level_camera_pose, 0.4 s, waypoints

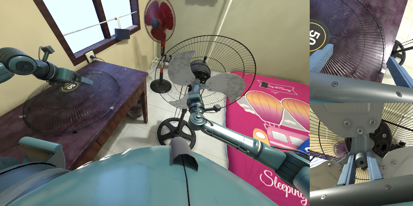R 230 378 433, 27 -2 96, 48 87 -11, 23. L -367 314 414, 15 79 59, 98 -4 -19, 110. Base. Head 11 49. Camera 1245, 0 75 66, 100 0 0
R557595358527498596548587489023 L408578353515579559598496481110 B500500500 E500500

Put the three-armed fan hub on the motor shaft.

R560599362527497596549587489013 E500499
